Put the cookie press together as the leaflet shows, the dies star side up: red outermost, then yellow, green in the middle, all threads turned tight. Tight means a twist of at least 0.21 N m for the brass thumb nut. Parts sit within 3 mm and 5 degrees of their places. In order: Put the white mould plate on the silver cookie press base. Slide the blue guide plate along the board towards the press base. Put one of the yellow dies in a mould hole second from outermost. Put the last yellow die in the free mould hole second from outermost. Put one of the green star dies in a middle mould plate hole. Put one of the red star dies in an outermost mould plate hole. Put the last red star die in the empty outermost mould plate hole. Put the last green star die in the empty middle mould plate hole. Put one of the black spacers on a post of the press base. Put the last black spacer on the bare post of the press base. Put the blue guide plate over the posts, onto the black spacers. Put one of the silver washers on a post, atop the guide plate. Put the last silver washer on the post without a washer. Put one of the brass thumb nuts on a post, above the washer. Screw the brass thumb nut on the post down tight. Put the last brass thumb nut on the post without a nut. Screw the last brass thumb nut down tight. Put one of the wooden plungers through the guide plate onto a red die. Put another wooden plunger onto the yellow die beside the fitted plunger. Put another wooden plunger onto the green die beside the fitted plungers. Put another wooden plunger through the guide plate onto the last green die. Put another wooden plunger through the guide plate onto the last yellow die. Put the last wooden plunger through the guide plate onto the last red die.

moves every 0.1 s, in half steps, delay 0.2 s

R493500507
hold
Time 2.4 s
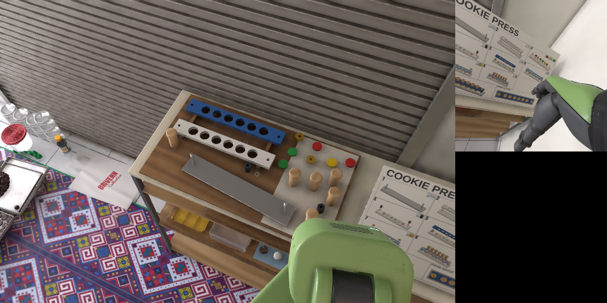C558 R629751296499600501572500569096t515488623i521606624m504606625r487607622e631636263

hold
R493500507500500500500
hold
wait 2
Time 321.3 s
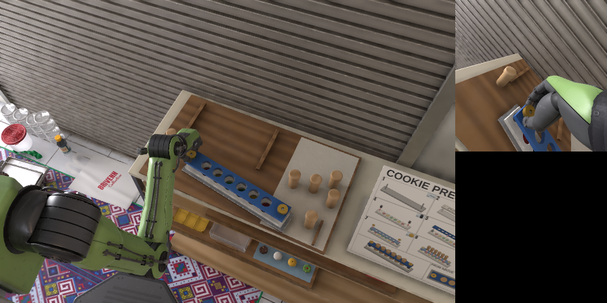C558 R460775420516599496525500597021t515529624i524564625m506566625r490541564e439756331

R501500501503518511500
R501500501505526517500r500500497
R501500501508528517500
R501500499508528517500i498490497m499489496r500501497
R503500497508530517500
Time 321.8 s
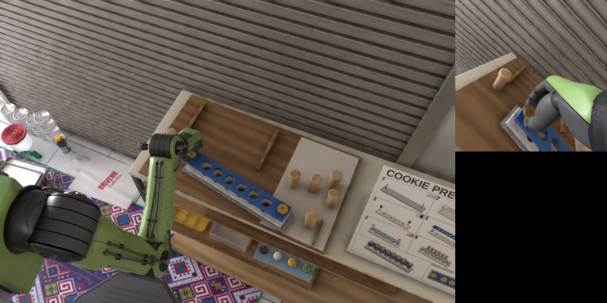C558 R460775420507600497538500592020t513529624i524563625m507566625r490541560e440755331

R503502497510530516500t507522493r500501498
R503502497511528517500
R503502497512528516500t510522493m499487495r500501499
R504502496512528516500
R502502496510522513500t512522493r499501499
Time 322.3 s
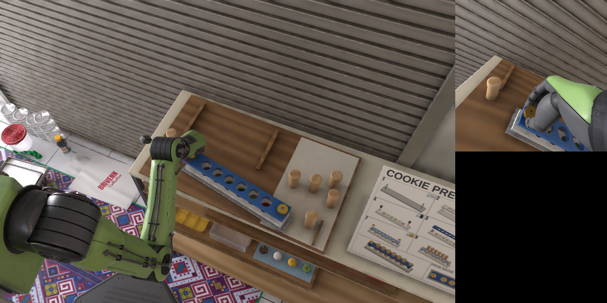C558 R460775420491599507561500579020t510529624i524562625m506567625r490542557e442755329

R501502499506512506500
hold
Rt512522493
hold
Rt513522492i497490496
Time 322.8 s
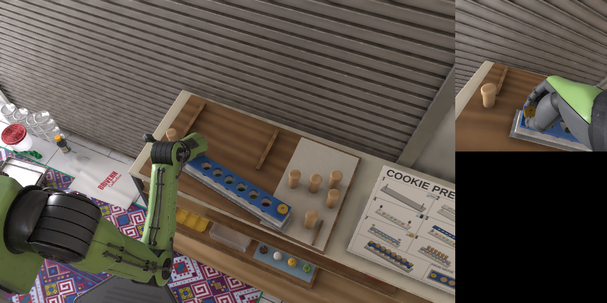C558 R460775420485598515571500571020t511530624i525562625m506567625r489543556e442755326

hold
R501500499
hold
hold
Rt508516495i497491497m500490497
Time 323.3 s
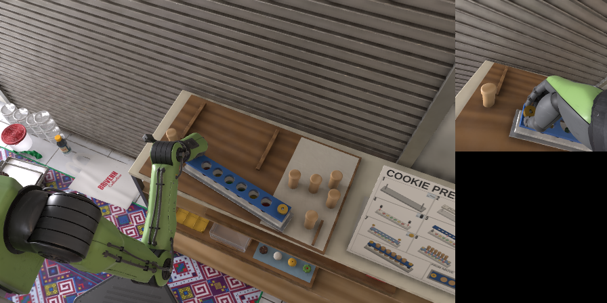C558 R460775420486598514571500571020t514530624i525563625m506566625r489543556e443755326

Rt503506499i499497499m500497499
Rt500499500i500501500m500501500
Rt500498500i500502500m500502500
Rt500497500i500503500m500503500
Rt500497500i500504500m500504500
Rt501495500i499507500m500504500r500498504
Rm500502500r500499505
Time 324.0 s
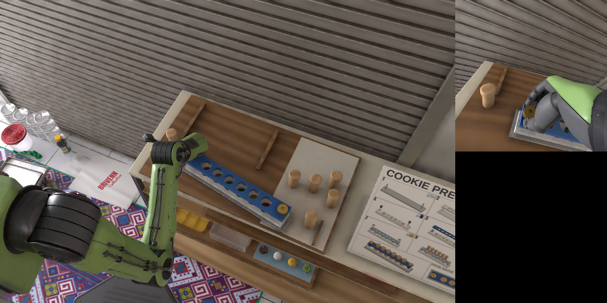C558 R460775420485598515571500571027t514526624i525567625m506570625r489543556e443755326

Ri499503500r501499505
Rr501499506
hold
Rr500499504
R499502501499496499500
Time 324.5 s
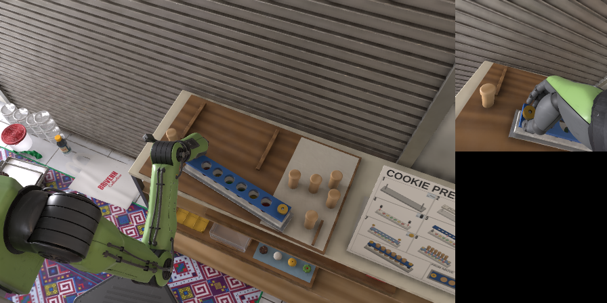C558 R460775420485598515571500570036t515522624i524573626m506572625r490541563e443755326

R497502503492480489500
R496502504482464478500
R494502506481456474500
R493502504482452473500
R494502503486452471500
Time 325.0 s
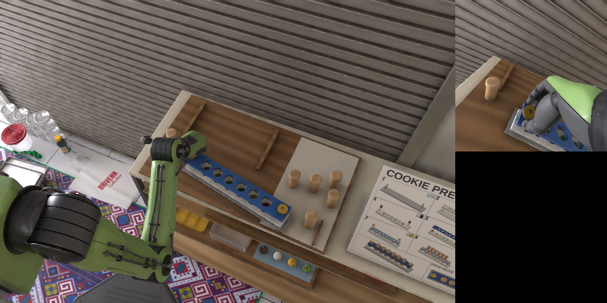C558 R460775420495600504557499582036t515522624i524573626m506572625r490540566e442755328

R494502500491456473500
R496504498493472484500
R497502500497490494500
hold
hold
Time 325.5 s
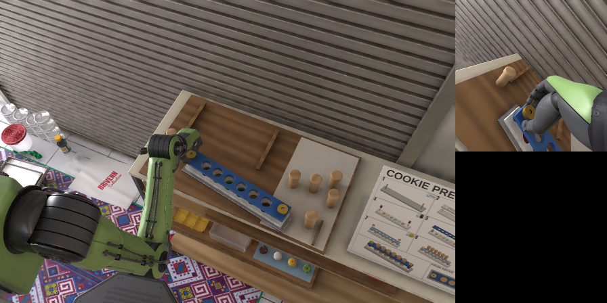C558 R460775420516599496525500597036t515522624i524573625m506572625r490540566e440756331

hold
R497504500497486491500
R496504501498474483500
R496504501498470480500
R496504498498472480500
R496502498499482487500
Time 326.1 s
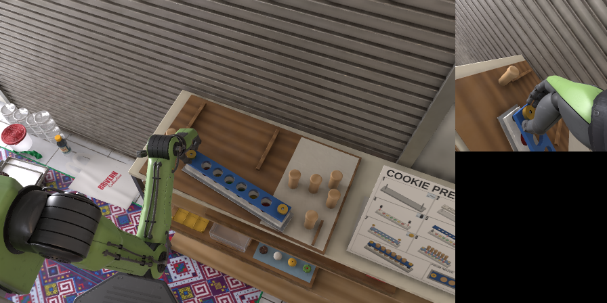C558 R460775420523597497515500599036t515522624i524573626m506572625r490540566e439756330

R497502500
hold
hold
hold
hold
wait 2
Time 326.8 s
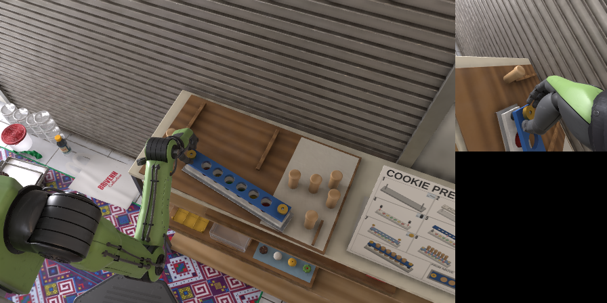C558 R460775420532595500501500600036t515522624i524573626m506572625r490540566e437756329

Rt500504500i500495500m500495500
hold
Rt500504500i500494500m500495500
Rt500503500i500494500m500495500
Rt500503500i500494500m500495500
Rt500501500i500499500m501500500
Rt501507498i499496498m500497498r500500499
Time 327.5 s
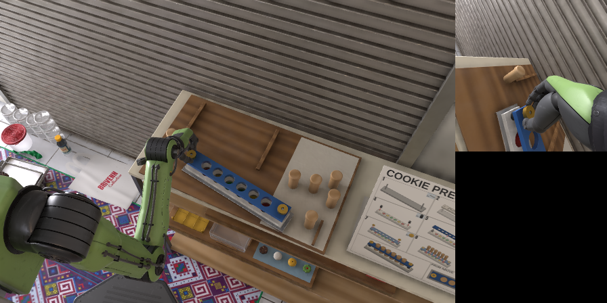C558 R460775420532595500501500600026t515526624i524566626m506567625r490540566e437756329

Rt502516496i498492497m500493497r500500497
Rt502522493i498488496m499489496
Rr500500497
R499502501500506506500i499488496r500500497
R501502501501520513500
R501502501502528520500r500500497
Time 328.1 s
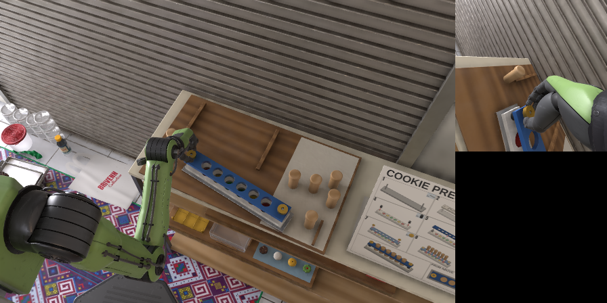C558 R460775420531595499502500600021t514528624i524564625m506564625r490540562e437756329

R501502501502530520500t504521493
R503502500502532520500m500490496r500501497
R503500500505532520500
R503500500507532519500t509521494i497490497r500501498
R503502500507532519500
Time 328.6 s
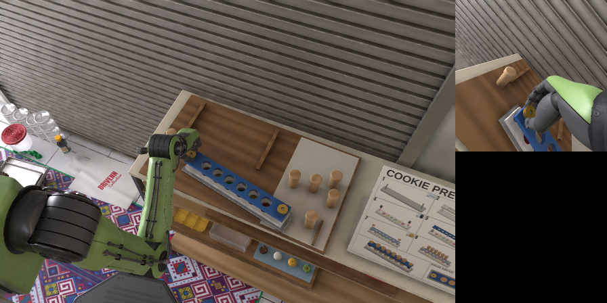C558 R460775420513599496528500596020t510528623i525563625m506565625r490541558e439756331

R503502500509532519500
R503502497509532519500t512522493r500501499
R504502496511532517500
R506504494511532517500
R506504494514530517500t506520493m499487495r500501500
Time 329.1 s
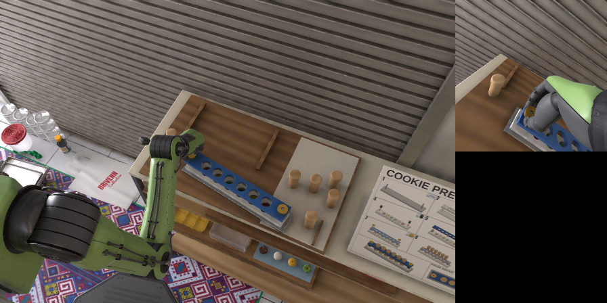C558 R460775420495600503555500584020t514529624i523561625m506566625r490542556e441755330

R506504494515530516500
R503504494512524513500
hold
R503504497501504501500
hold
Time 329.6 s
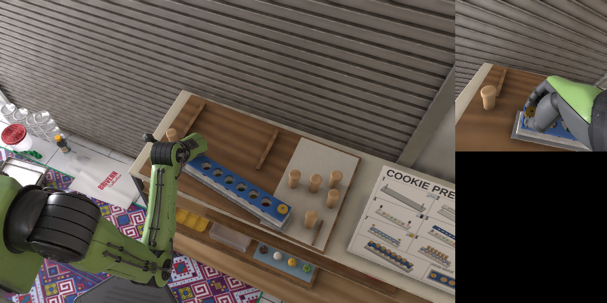C558 R460775420484597518573500568020t513529623i523561625m506567625r490543556e442756325

hold
Rt504511498i499496499m500493498
Rt500499500i500499500m500499500
Rt500499500i500501500m500501500
R502504496t500498500i500503500m500503500
Rt500497500i500504500m500504500
Rt501495500i500507500m500505500r500499502
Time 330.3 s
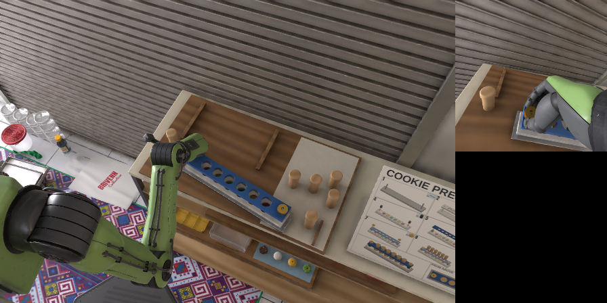C558 R460775420483597518574500568024t513527624i524563625m506568625r490543556e443755325

Ri499508500m500503500r500498506
Rt502497500m500501500r500497507
Ri500502500r500499506
Rr500500504
hold
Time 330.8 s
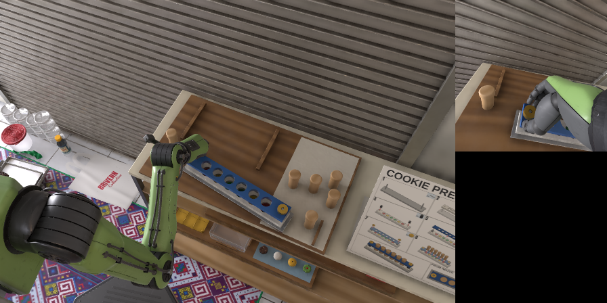C558 R460775420484597518574500568036t514522624i523573625m506573625r490540562e443755325

hold
R497500503488480487500
R496500504476460475500r500499501
R494500506478450471500
R494502506482448470500
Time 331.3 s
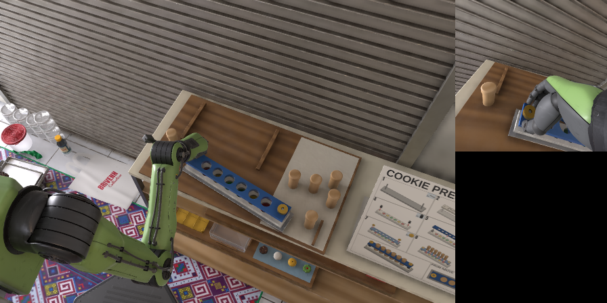C558 R460775420488599511566500575036t515521624i524572625m506573625r490541565e443755326

R494502503485448470500
R493502501487448469500
R492502500491448467500
R492502500495448466500
R493504496498448463500
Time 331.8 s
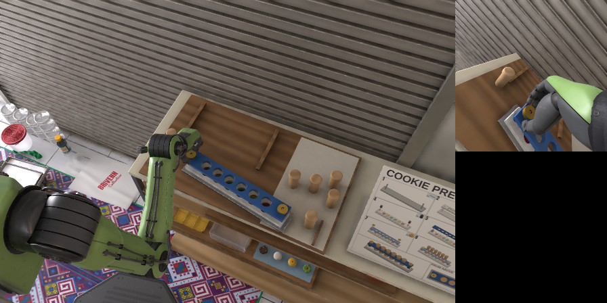C558 R460775420517598496523500597036t515521624i524572625m506573625r490540566e440756331

R493504496501454466500
R494504497502472479500
R497504500500490492500
hold
hold
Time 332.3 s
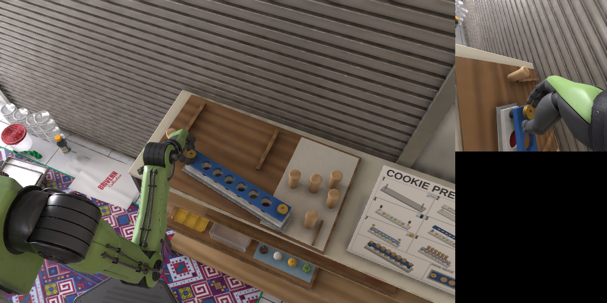C558 R460775419543590506485500599036t515521624i524572625m506573625r490540566e436757326

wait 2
Rt500504500i500496500m500495500
hold
Ri500496500m500495500
Rt500503501i500496500m500495500
Ri500496500m500495500
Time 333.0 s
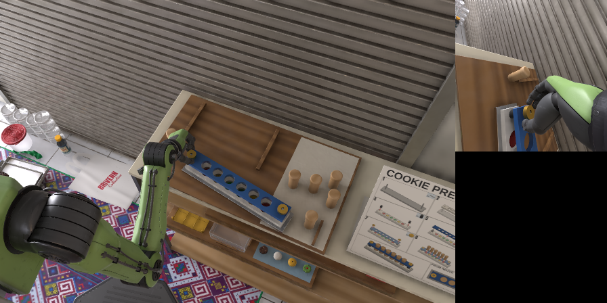C558 R460775420543590506485500599030t515524624i524569625m506569625r490540566e436757326

Rt500503500i500496500m500500499
Ri500501500m500501499
Rt501509498i499497499m500494498r500500499
Rt501516496i499493498m499489497r500500497
Ri499491498
R500502500500508506500t501515496r500500497
R501502501498520516500t502518494i499492497m500489496r500500497
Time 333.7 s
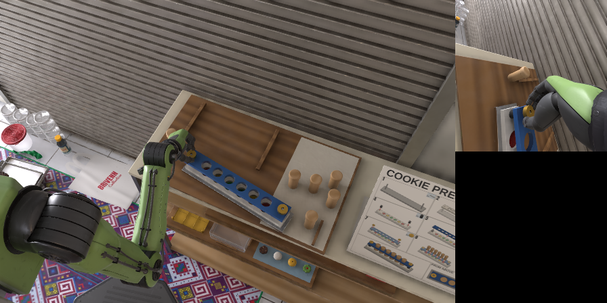C558 R460775420543590506485500599023t515528624i524566625m507566625r490540565e436757326

R504502502498528521500t503520493i499491497m500488495r500500497
R504500502500530523500t504522492m500487495r500500497
R504500502501530521500r500501497
R506502500502532520500t506522493i498492498r500501497
R504500499502532520500
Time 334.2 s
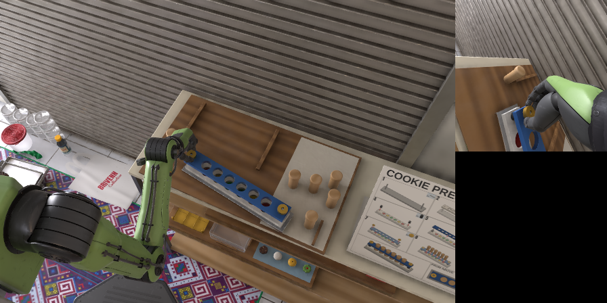C558 R460775420530595499503500600021t513528624i524563625m507566625r490540560e437756329

R503500500502532520500
R503502500504526516500t510522493i497491497r500501499
hold
hold
Rt512522493r500501499
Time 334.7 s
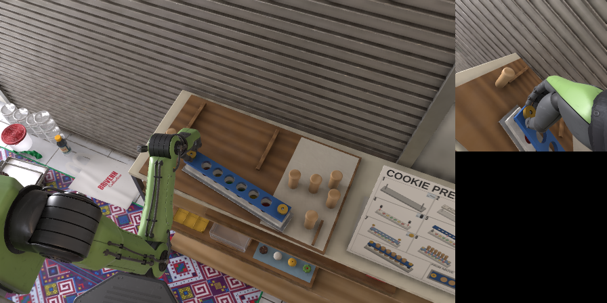C558 R460775420511599496531500595020t510529624i524564625m507565625r490541557e440756331

hold
R501500499501506504500
R501500499504518510500t514522493
R501500499505526514500
R501502499507528516500
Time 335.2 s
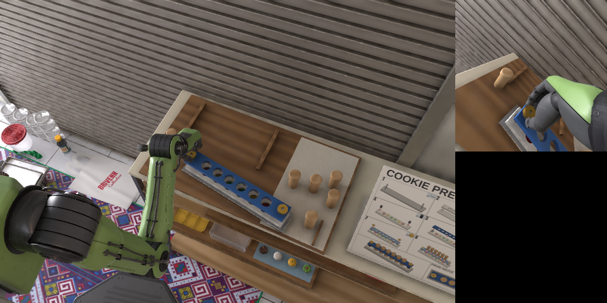C558 R460775420510599497534500594020t510529624i524564625m507565625r490543556e440755331

R501502499510528516500t515523493i498490497
R500502497510528516500
R500502497510528516500t516523492m498488495
R500502497512528516500
R500502497512528516500
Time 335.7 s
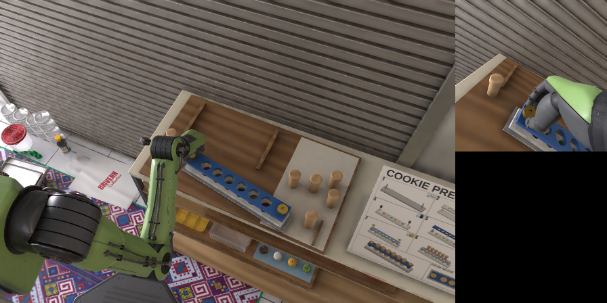C558 R460775420495600503555500583020t510529624i524564625m507565625r490543556e442755329

R500502497514528514500
R501502499511522512500
R500502500506510506500
Rt506520493m500486495
hold
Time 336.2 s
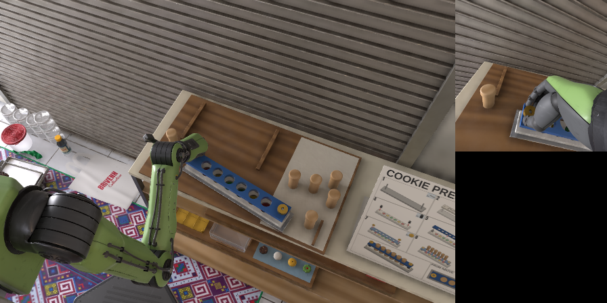C558 R460775420484597517573500569020t519530624i523564625m506566625r490543556e443755325

hold
Rt502510497i499495498m500493498
Rt499500500i499500500m499500500
Rt500499500i500502500m500501500
Rt500498500i500503500m500502500
Rt501497500i500503500m500503500
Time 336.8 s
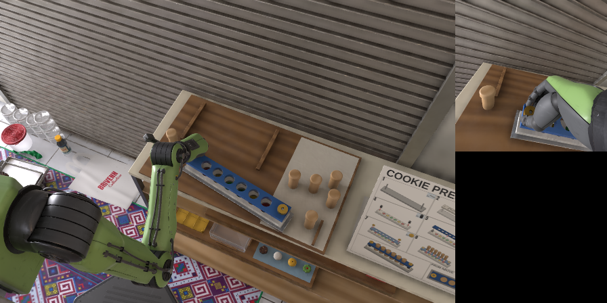C558 R460775420484597517573500568022t519529624i523565625m506567625r490543556e443755325

Rt499491500i500508500m500508500r500499502
Rt497489500i500511500m500510500r500499505
Rt496491500i500508500m500506500r500499506
Rr500499506
Rr500499505
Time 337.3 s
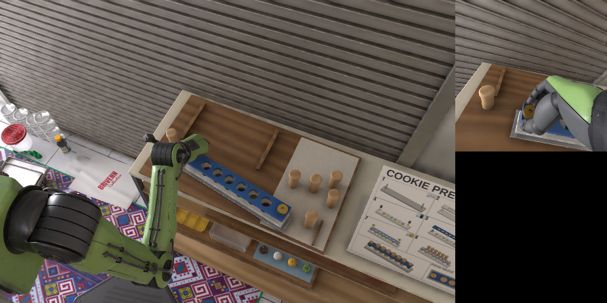C558 R460775419484597517574500568042t518519624i523576625m506577625r490542559e443755325

Rt499500500m501500500
hold
Rr500500501
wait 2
R484498524494484494500i501500500m500499500
R466494552490464487500
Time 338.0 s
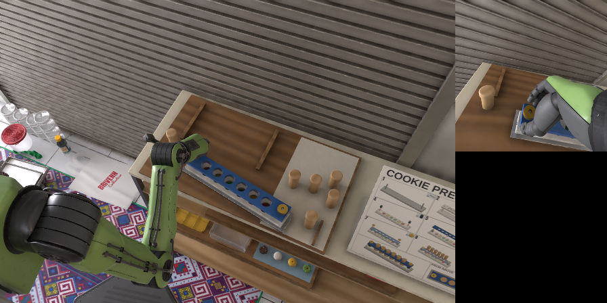C558 R460775420484597517574500568046t515517624i523577625m507578625r490540566e443755325

R452486568489452486500
R445480572489446483500
R443476571491444481500
R445480564493448484500
R458498546497462489500
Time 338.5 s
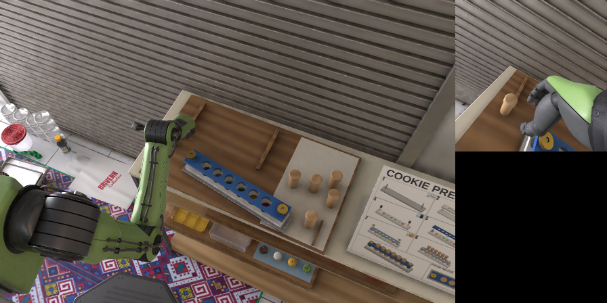C558 R450771434492600504542500591045t515517624i524577625m507577625r490540566e434754341

R475514526499478493500
R488514511500490497500
hold
R499504499
hold
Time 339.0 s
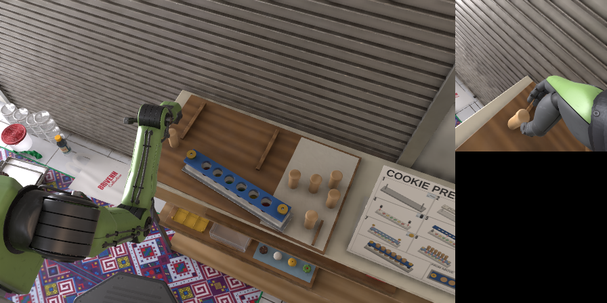C558 R443771443500600500518500598045t515517624i524577625m507577625r490540566e427751353

R500504500
hold
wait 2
R500518500
R500532500
R500536500
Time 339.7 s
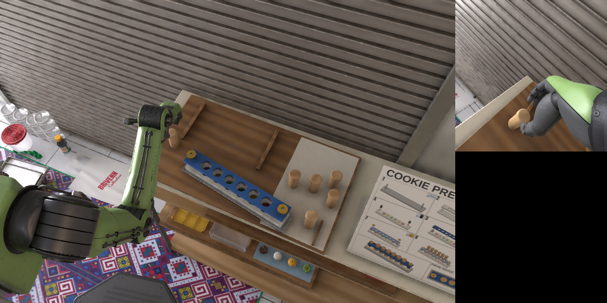C558 R443771443500600500519500598045t515517624i524577625m507577625r490540566e427751352

R500530500
R500520500
hold
hold
hold
